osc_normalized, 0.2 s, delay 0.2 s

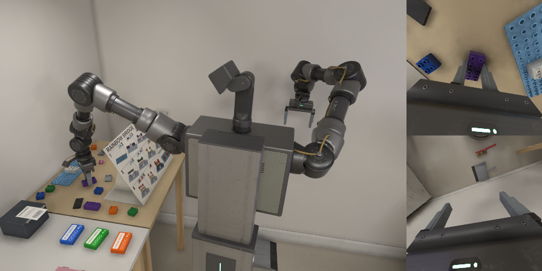R 562 -205 248, 0 0 -100, 0 100 0, 110. L 72 719 19, 0 0 -100, 59 81 0, 31. Base. Camera -839 -133 833, 85 26 -45, 30 -95 1

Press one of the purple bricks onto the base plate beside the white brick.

[0.000, 0.000, 0.000, 0.000, 0.000, 0.000, -1.00, -0.001, -0.001, 0.068, 0.000, 0.000, 0.000, 1.00, 0.000, 0.000, 0.000]
